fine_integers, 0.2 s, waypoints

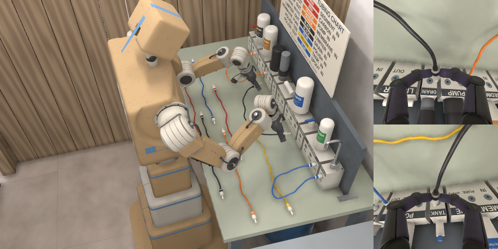R 504 -138 95, 41 -6 -91, 25 97 6, 9, tips 0 -14 129, 0 12 130. L 520 188 89, 41 2 -91, -10 99 -2, 9, tips 0 14 129, 0 -12 130. Base. Camera -126 -1111 1428, 14 65 -74, 96 -29 -7
50367,-13769,9492,3632,26895,2,936,0,-1386,12939,0,1210,12977,52024,18764,8893,-1395,27106,-18,930,0,1350,12895,0,-1240,12987,0,0,0

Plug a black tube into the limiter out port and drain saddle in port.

50811,-12735,9638,1844,27119,270,0,0,-832,12670,0,391,12547,52625,18309,9027,437,27159,-140,0,0,818,12598,0,-406,12551,3,-3,0
